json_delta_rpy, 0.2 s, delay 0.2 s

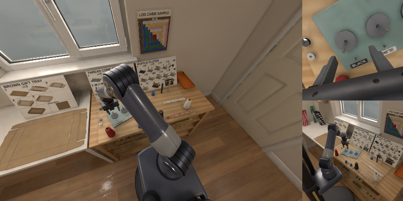R 517 278 856, 1 0 -100, 16 -99 0, 67. Base. Camera 14 132 1533, 60 -19 -78, -31 -95 0

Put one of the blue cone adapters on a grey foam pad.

{"arm": {"position": {"x": -23.3, "y": -44.8, "z": -4.9}, "rotation": {"roll": 0.1, "pitch": -0.1, "yaw": -1.8}, "grip": 0.55}}
